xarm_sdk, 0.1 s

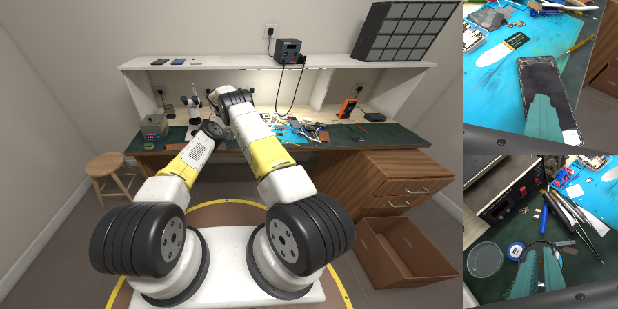R 893 -33 117, 44 -31 -84, -57 -82 0, 11. L 810 -276 27, 18 -69 -70, -97 -26 1, 0. Camera -50 -4 660, 75 -3 -66, -4 -100 0
right.set_servo_cartesian([893.3, -32.9, 116.6, -179.9, -32.8, -35.1])
right.set_gripper_position(81)
left.set_servo_cartesian([809.9, -276.0, 26.7, 179.5, -45.3, -74.7])
left.set_gripper_position(0)

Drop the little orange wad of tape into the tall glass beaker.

right.set_servo_cartesian([893.2, -32.9, 116.3, -179.9, -32.8, -35.1])
right.set_gripper_position(197)
left.set_servo_cartesian([808.8, -275.7, 23.6, 179.5, -44.9, -74.8])
